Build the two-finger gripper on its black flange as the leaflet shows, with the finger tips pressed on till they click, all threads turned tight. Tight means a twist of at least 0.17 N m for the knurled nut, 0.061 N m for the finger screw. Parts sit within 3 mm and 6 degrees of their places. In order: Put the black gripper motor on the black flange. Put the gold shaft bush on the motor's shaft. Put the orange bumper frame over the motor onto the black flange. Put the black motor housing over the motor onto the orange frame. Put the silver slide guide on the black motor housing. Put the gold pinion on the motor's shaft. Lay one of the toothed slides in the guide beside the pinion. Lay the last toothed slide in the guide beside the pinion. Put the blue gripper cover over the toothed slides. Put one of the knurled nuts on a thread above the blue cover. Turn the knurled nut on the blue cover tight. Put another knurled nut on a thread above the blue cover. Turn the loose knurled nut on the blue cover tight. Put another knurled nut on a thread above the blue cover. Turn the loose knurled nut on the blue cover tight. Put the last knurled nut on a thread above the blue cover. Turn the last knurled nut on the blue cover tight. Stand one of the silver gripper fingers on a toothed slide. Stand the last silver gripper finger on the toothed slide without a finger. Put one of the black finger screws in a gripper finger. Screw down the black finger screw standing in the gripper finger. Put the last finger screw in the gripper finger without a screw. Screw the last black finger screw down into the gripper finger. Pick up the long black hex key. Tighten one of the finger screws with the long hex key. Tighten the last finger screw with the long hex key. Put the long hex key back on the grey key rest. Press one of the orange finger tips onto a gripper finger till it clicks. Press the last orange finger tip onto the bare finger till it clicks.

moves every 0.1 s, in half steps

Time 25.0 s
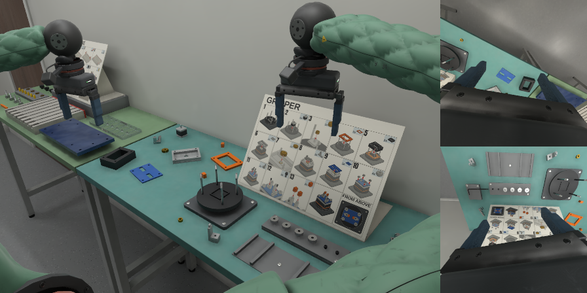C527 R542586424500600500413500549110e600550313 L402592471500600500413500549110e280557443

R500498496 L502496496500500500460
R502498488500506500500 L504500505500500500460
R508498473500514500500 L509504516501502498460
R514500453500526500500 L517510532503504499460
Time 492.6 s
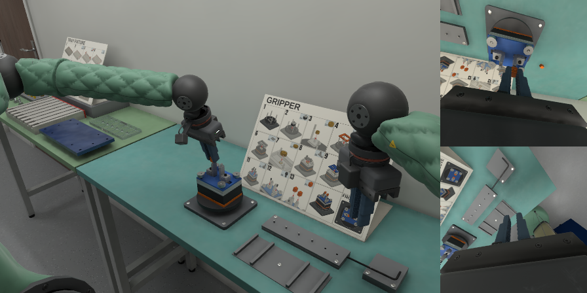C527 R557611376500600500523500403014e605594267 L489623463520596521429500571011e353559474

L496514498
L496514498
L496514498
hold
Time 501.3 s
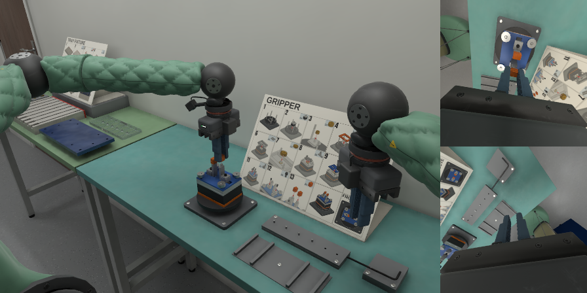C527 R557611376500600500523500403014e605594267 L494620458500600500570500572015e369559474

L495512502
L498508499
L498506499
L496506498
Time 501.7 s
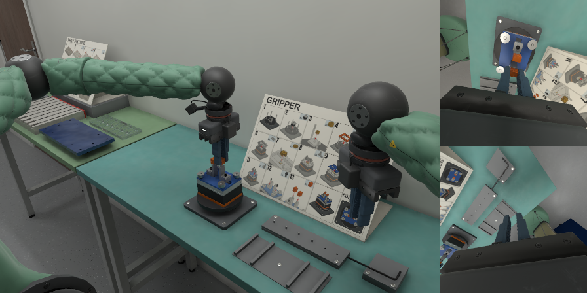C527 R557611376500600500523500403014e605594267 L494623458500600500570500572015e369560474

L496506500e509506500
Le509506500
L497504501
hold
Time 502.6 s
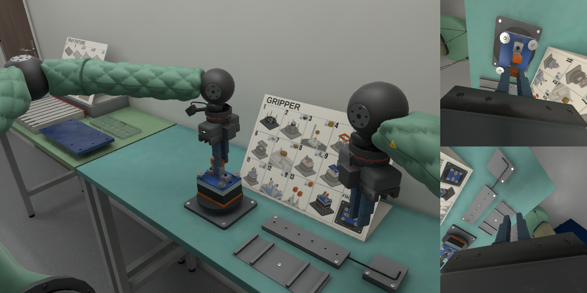C527 R557611376500600500523500403014e605594267 L494624458500600500570500572015e368561474

hold
hold
L496504498
L498500499
L498496499
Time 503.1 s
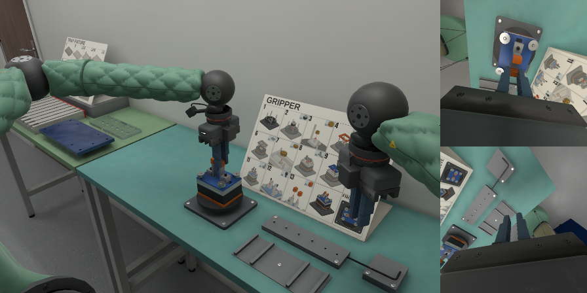C527 R557611376500600500523500403014e605594267 L494625458500600500570500572015e369561474

hold
L496494498
hold
hold
L498496499500500500510
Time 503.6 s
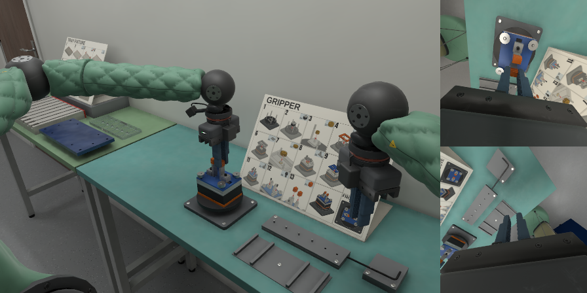C527 R557611376500600500523500403014e605594267 L494624458500600500570500572015e369561474

L498496499500500500507
hold
L496496498
hold
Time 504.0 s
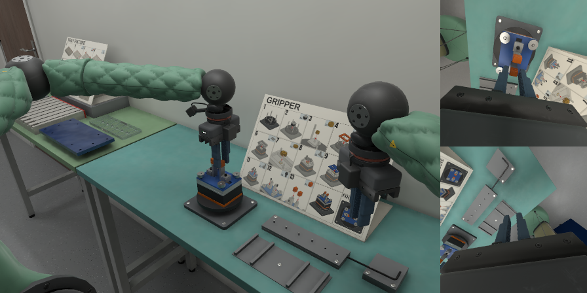C527 R557611376500600500523500403014e605594267 L494624458500600500570500572022e369561474

L496492498
L497484501
L495474502e505490498
L491464504e501486498
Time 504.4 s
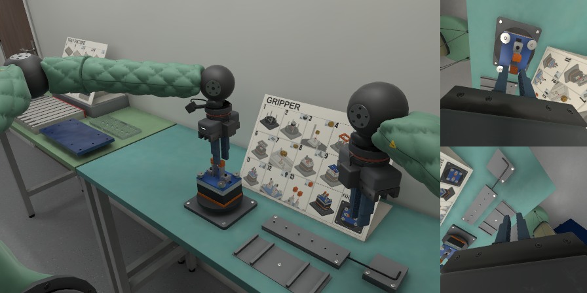C527 R557611376500600500523500403014e605594267 L494621458500600500570500572022e368559474

L484452512e489484499
L475444520500500500540e488482498
L466436529500500500540e474480497
L458430539500500500540e468480496
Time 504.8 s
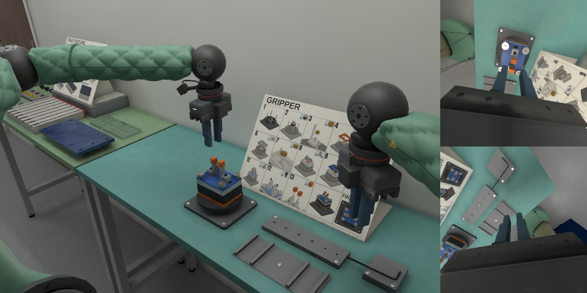C527 R557611376500600500523500403014e605594267 L489610462500600500570500572026e363554473

L453432545500500500540e463482496
L452432546500500500532e466482495
L454440541e471486495
L463450534e477490496
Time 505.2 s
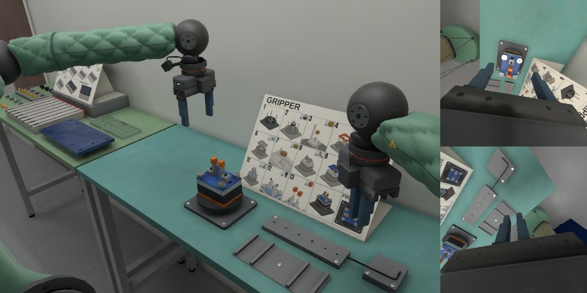C527 R556611376500600500523500403014e605594267 L479595473500600500570500572080e353549472

L473462524
L480474516
L486486508
hold
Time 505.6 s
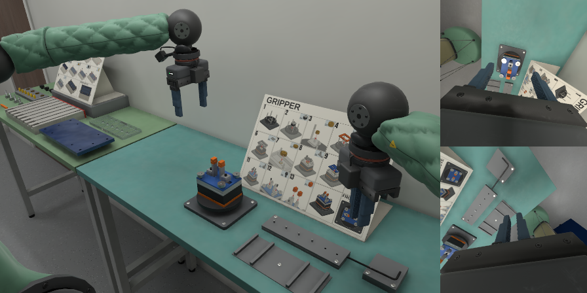C527 R557611376500600500523500403014e605594267 L475591476500600500570500572080e349547471

hold
hold
hold
hold
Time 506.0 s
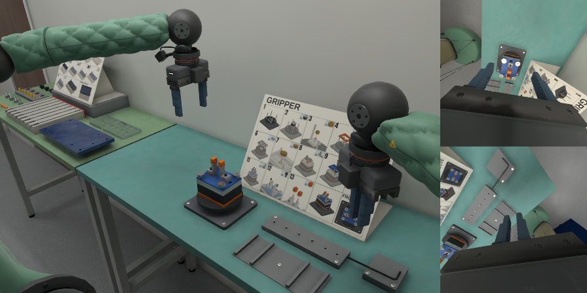C527 R557611376500600500523500403014e605594267 L475591476500600500570500572080e349547471

hold
hold
hold
hold
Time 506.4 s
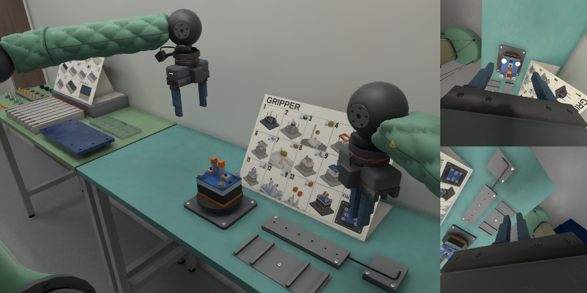C527 R557611376500600500523500403014e605594267 L475591476500600500570500572080e349547471

done
